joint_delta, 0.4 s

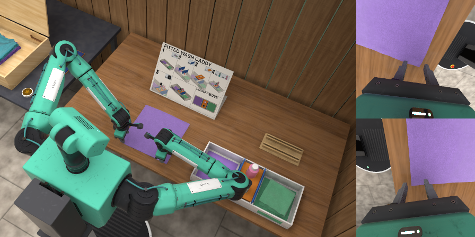R joints 69 47 -88 130 66 -87 -15, 419 -158 51, 7 2 -100, 99 15 7, 46. L joints 108 19 -129 125 80 -56 25, 420 74 52, 9 2 -100, -98 -18 -9, 46. Torso joints 615. Base. Camera -264 -488 1562, 51 21 -84, 46 -89 6

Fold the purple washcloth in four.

R492495507505487483599502 L485516517506481486414501 B500500500
